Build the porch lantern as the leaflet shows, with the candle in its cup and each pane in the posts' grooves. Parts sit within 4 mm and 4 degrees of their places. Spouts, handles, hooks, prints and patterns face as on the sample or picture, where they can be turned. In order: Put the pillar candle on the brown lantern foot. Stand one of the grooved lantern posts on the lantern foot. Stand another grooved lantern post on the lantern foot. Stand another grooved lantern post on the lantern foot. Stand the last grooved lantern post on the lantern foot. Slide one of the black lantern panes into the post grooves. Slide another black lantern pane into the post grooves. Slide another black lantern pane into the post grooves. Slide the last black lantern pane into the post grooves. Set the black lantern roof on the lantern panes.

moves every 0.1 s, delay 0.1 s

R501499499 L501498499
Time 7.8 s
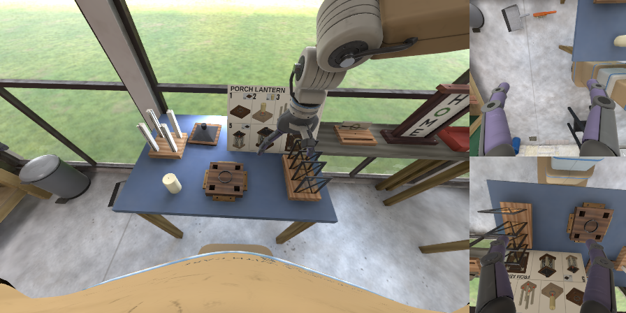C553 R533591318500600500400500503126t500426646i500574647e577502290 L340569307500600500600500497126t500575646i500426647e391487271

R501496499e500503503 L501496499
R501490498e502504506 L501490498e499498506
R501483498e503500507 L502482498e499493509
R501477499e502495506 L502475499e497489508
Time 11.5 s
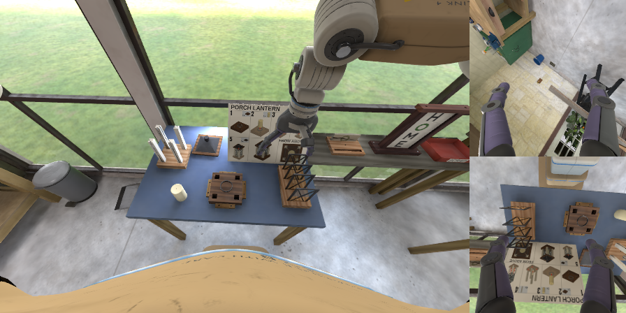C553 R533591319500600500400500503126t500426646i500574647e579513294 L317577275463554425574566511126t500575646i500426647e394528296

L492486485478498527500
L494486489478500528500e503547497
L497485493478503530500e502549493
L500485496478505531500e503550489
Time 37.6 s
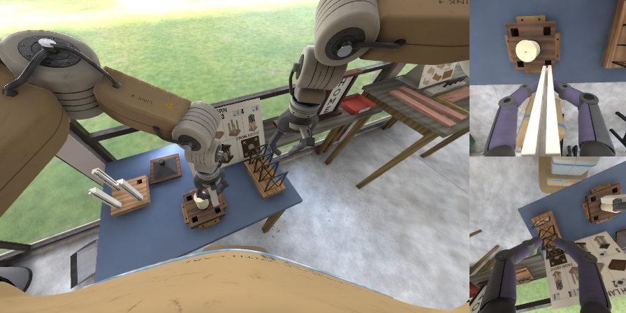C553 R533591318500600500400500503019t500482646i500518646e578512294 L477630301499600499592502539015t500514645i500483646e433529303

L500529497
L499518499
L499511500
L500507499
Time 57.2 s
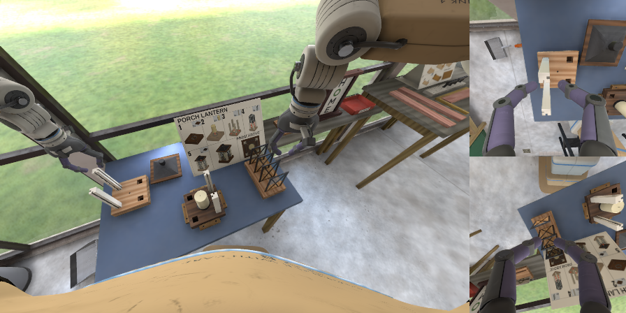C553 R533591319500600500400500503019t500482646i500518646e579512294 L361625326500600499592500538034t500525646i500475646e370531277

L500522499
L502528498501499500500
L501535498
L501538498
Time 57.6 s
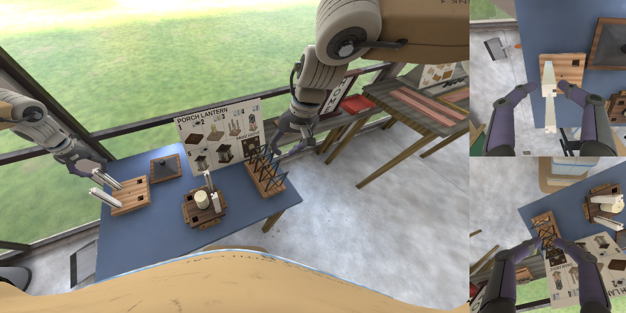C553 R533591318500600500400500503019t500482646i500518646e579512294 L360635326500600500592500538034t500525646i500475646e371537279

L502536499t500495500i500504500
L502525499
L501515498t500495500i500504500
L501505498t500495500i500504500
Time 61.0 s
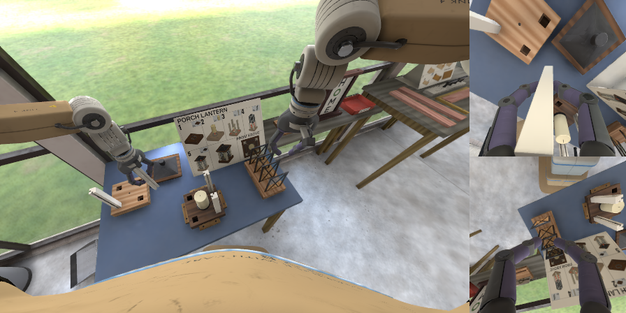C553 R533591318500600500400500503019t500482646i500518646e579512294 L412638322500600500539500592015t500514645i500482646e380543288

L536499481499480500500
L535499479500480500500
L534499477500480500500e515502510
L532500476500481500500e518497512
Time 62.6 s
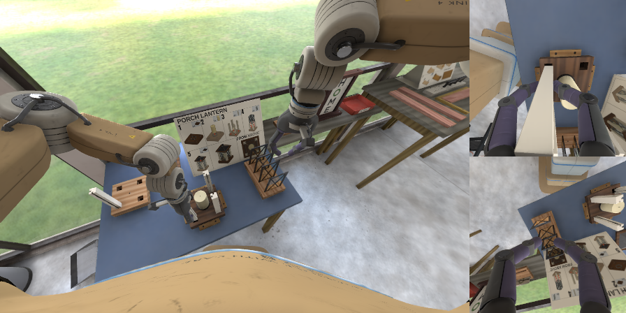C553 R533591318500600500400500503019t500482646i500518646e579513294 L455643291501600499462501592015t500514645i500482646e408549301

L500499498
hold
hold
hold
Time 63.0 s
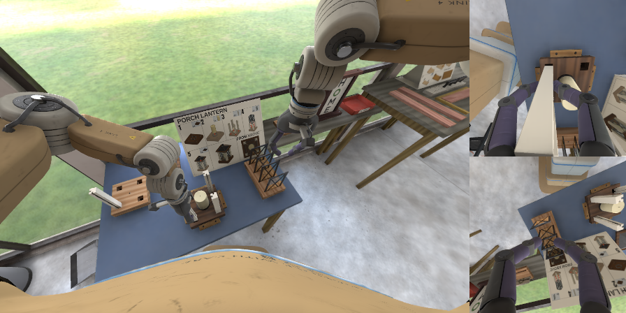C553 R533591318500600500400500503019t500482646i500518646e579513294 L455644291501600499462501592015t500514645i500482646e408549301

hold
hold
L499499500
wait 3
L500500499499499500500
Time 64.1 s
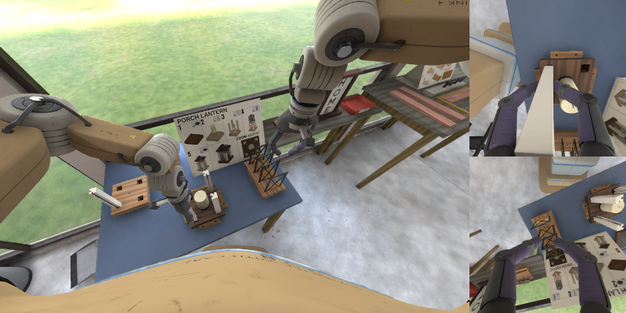C553 R533591319500600500400500503019t500482646i500518646e579513294 L454645292501600496461504592015t500514645i500482646e407550301

L500502499499499500500
L500503499
L500505499
L500507499
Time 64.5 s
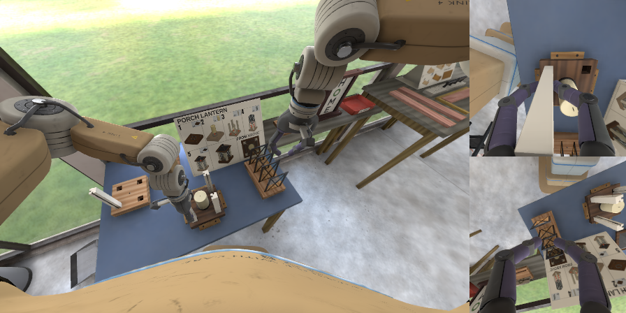C553 R533591318500600500400500503019t500482646i500518646e579513294 L454646292501600494460505591015t500514645i500482646e407551300

L500507499
L500507499
L500507498
L499505498
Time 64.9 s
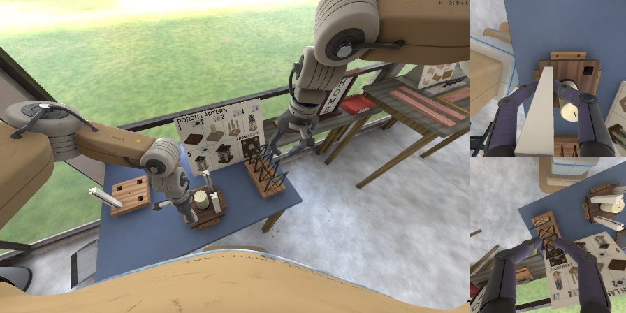C553 R533591319500600500400500503019t500482646i500518646e578513294 L454650292501600495460505591015t500513645i500482646e408553300

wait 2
L500500499
hold
Lt500473484i500543472
hold
L500503499
L500507499
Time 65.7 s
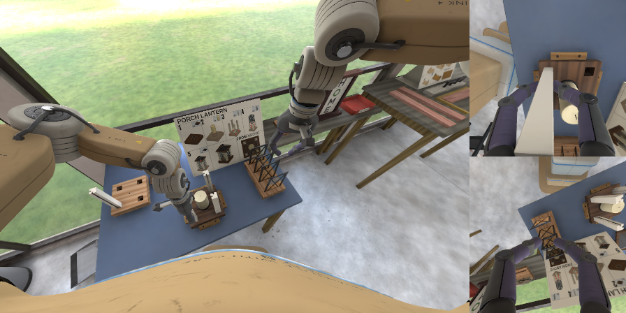C553 R533591319500600500400500503019t500482646i500518646e578513294 L454651292501600495460505591015t500513645i500482646e408554300

L499510498
L499511498t500479489i500535481
L500510498t500493497i500513496
L500512498t500501500i500499500
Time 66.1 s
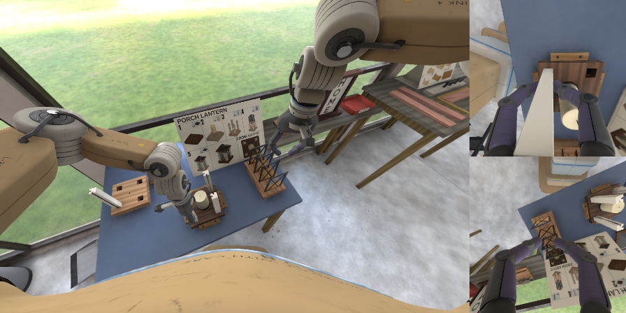C553 R533591319500600500400500503019t500482646i500518646e578513295 L454653292501600495460505591015t500514645i500482645e408556300

L499512498t500503500i500497500
L499512498t500505501i500495501
Lt500511501i500493501
Li500493501
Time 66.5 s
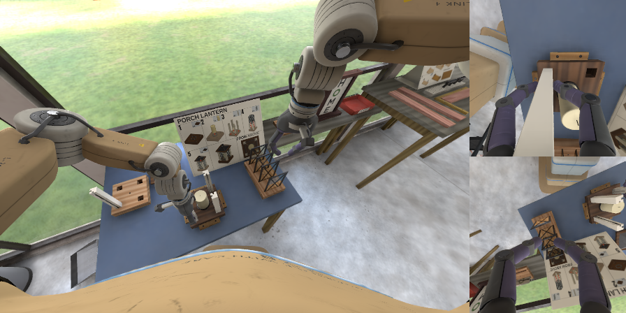C553 R533592319500600500400500503019t500482646i500518646e578513295 L454654293501600495460505591021t500517645i500479646e408556300

L499508497t500506501i500498501
L499505497
L499502497
L499500497i500501500
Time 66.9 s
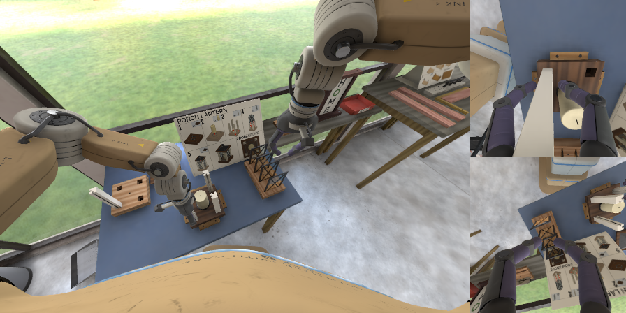C553 R533592319500600500400500503019t500482646i500518646e578513295 L454653293501600495460505591035t500526646i500474647e408556300

hold
L500500498
hold
hold
L500492498
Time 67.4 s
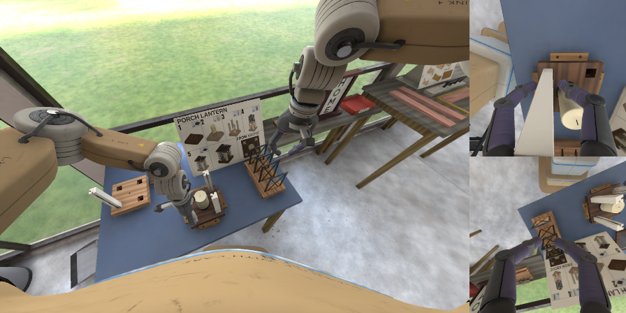C553 R533591319500600500400500503019t500482646i500518646e578513294 L454653292501600495460505591034t500526646i500475647e408556299

L500483498
L500476499
L501471499
L501463498
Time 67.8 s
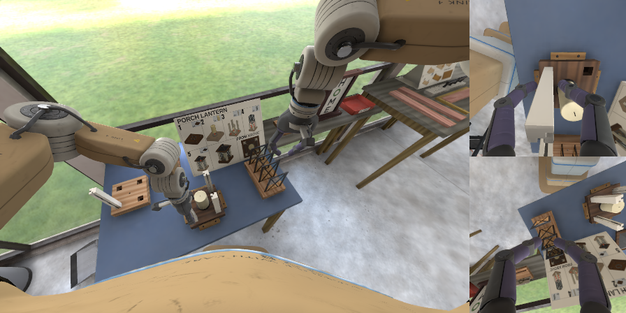C553 R533591318500600500400500503019t500482646i500518646e579512294 L454646292501600495460505591034t500526646i500475647e407550300

L501456499e500462505
L500457499e501457504
L498463498e498464500
L492474500
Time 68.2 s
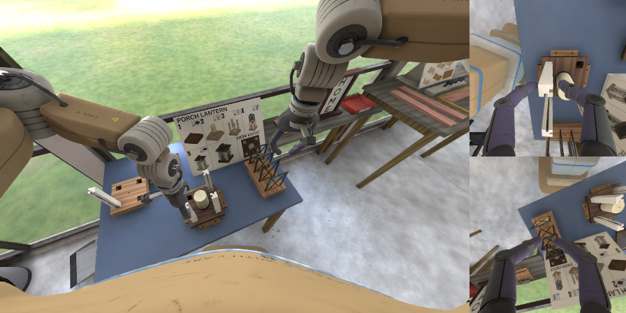C553 R533590318500600500400500503019t500482646i500518646e579512294 L454630292501600495460505591034t500526646i500475647e406537302

L482484501
L467491504
L454494506501501500500
L447497507
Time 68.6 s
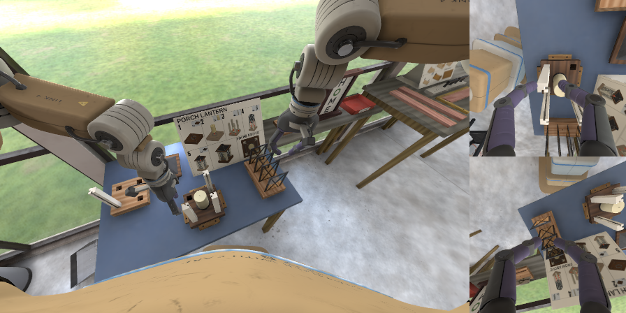C553 R533591318500600500400500503019t500482646i500518646e578512294 L446623293501600495460505591034t500526646i500475647e398531298

L447498507
L446499507501500501500e459499468
L446499508e461497466
L447499508502500501500
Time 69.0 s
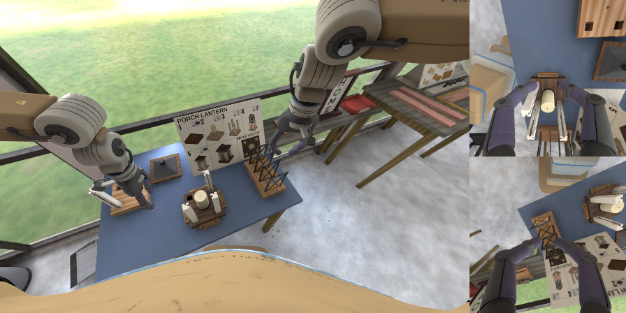C553 R533591318500600500400500503019t500482646i500518646e579512294 L424623297501600496461504592034t500526646i500475647e377530285

L446499507
L446499507501501501500
L445499507501501501500
L446499507502501501500
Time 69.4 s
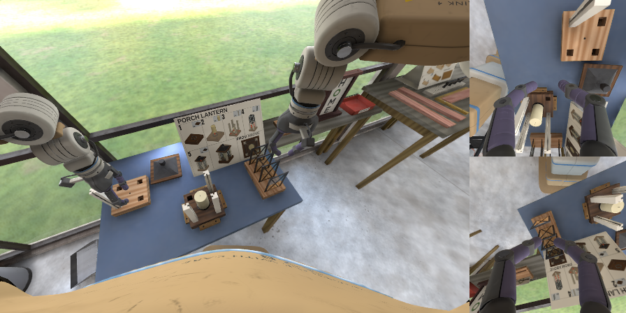C553 R533591319500600500400500503019t500482646i500518646e579513295 L398623301501600497461503592034t500526646i500475647e362532267

L448499508
L450500507
L455503506501501502500
L468507505
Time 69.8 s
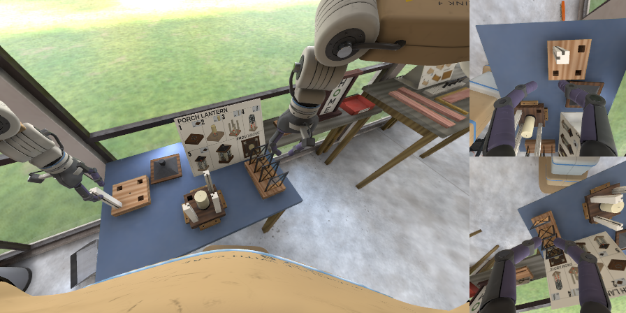C553 R533591319500600500400500503019t500482646i500518646e579513295 L378624304502600499461502592034t500526646i500475647e359534260

L482512503
L493517501501500501500
L499521499
L501529498
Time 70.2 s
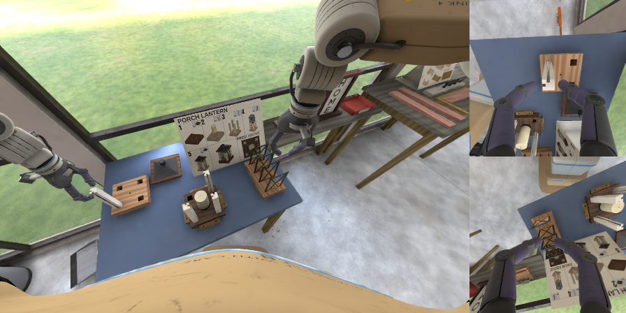C553 R533591319500600500400500503019t500482646i500518646e580513294 L369629306500600499462501593034t500526646i500475647e358536259

L501535499
L501538499
L502537499t500494500i500506500
L502527499
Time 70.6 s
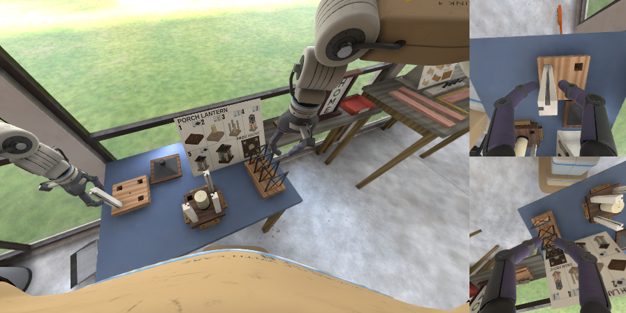C553 R533591319500600500400500503019t500482646i500518646e579513295 L368644306500600499462501592034t500526646i500475647e360541263

L501515499t500494500i500506500
L501506498t500494500i500506500
Lt500494500i500506500
Lt500497500i500506500
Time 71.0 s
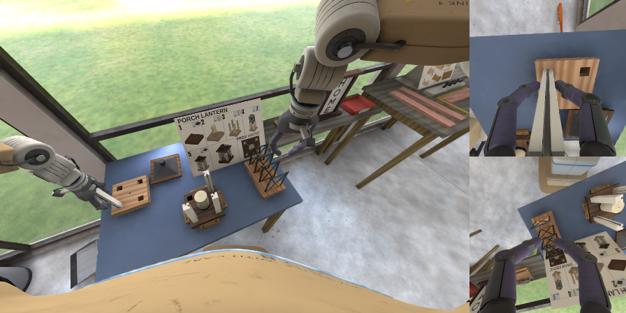C553 R533591319500600500400500503019t500482646i500518646e579513294 L368653306500600500462500593021t500519646i500481647e362545266

Lt500489495i500518493
Lt500478488i500533481
Lt500469481i500543470
Li500542471
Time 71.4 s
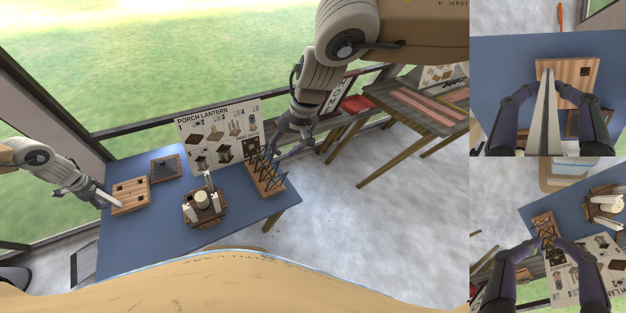C553 R533591319500600500400500503019t500482646i500518646e579513294 L368653306500600500462500593016t500516646i500484647e362545266

L501498499t500471485i500540475
L501493499t500477489i500533482
L501486499t500484493i500525488
L501479499t500486494i500522490e498488499
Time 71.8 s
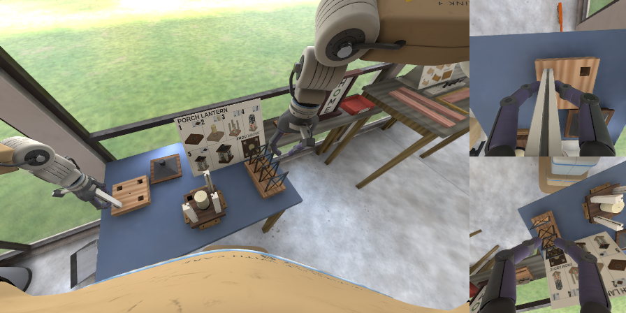C553 R533591319500600500400500503019t500482646i500518646e579513294 L369651306500600500462500593015t500516645i500484646e361544265

L503475499e498486499
L511475500500497500500t500483493i500524489e499490500
L522479502500492500500t500480492i500528486e501496504
L530486502499487500500t500477489i500533482e505499509
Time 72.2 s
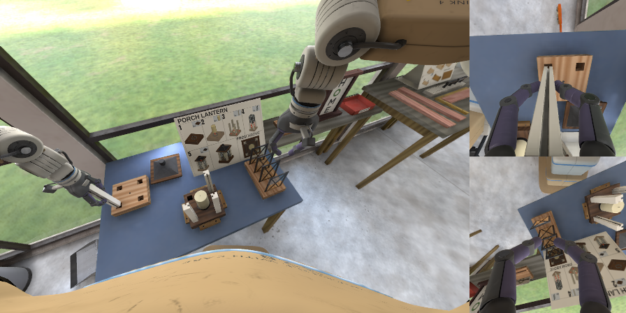C553 R533591319500600500400500503019t500482646i500518646e579513295 L370643306500600500460500592016t500516646i500484647e360540263

L532490503499484500500t500474487i500536479e507500512
L530493503500482500500t500472485i500540475e508499515
L528496502500481500500t500469482i500543471e509499516
L529497502500481499500t500472485i500540475
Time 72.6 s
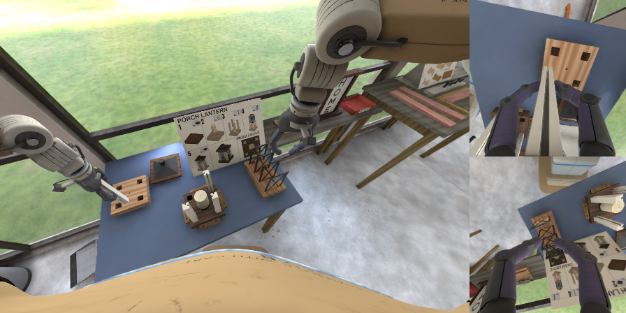C553 R533591319500600500400500503019t500482646i500518646e579512294 L382638307500600500442500581015t500516646i500484646e362539267

L529498502500481499500t500470483i500543472
L529498502500481499500t500473485i500540475
L529498501499481500500t500470483i500543471
L529498502499481500500
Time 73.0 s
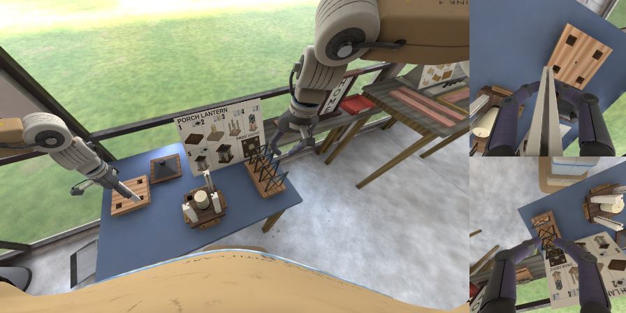C553 R533591319500600500400500503019t500482646i500518646e579512294 L394638309501600500422500562015t500515646i500484646e366539273

L529499502500481499500
L528499502500481499500
L528499502500481500500t500475487i500537478
L529499502500481500500t500481491i500529485
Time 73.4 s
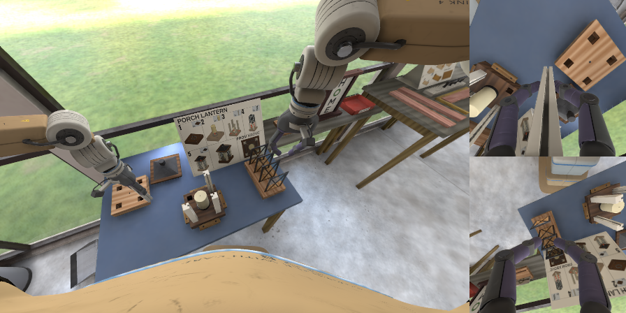C553 R533591319500600500400500503019t500482646i500518646e579512294 L406639310501600499408501538015t500515645i500484646e371541279

L529499502500482500500t500483492i500527487
L528499502500482500500t500480491i500531484
L529500502501481500500t500480491i500530485
L529500502501481499500t500485494i500522490e521504516
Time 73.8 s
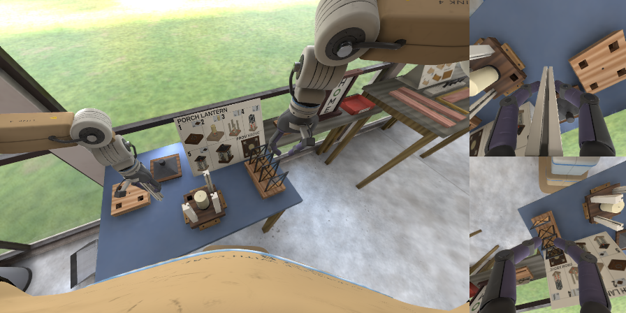C553 R533591319500600500400500503019t500482646i500518646e579512294 L417639311501600499401501512015t500516646i500484646e378543286

L528500502500481499500t500482492i500527487
L528500502500481500500t500483493i500525488
L529501502500481500500t500485494i500522490
L529501502500483500500
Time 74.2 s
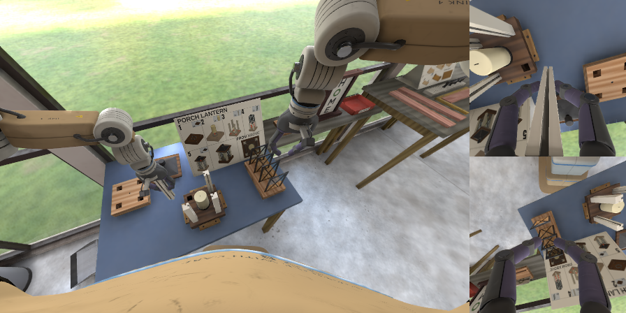C553 R533591318500600500400500503019t500482646i500518646e579512294 L429640313501600500401501484016t500516646i500484647e386545292

L531502502500485499500
L527503501500490500500
L521503501501494500500
L513504500
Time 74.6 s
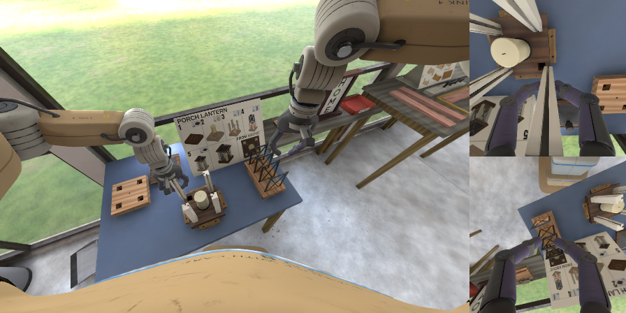C553 R533591318500600500400500503019t500482646i500518646e579512294 L441641314501600500407501464016t500516646i500484647e396549297

L506504500
L501503499
hold
L500499499
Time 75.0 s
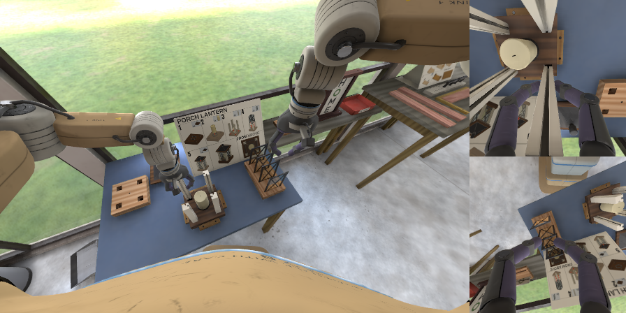C553 R533591318500600500400500503019t500482646i500518646e579512294 L444644314501600501408502462016t500516646i500484647e399550298

hold
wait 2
L500499498500498500500
L501501498500496500500
L501502498500496500500
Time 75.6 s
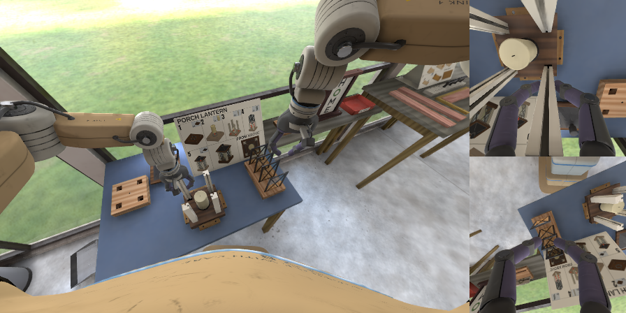C553 R533591318500600500400500503019t500482646i500518646e579512294 L444644314501600501408502461016t500516646i500484647e399551298

L501503498500497500500
L501503498
L501504499
L500506499
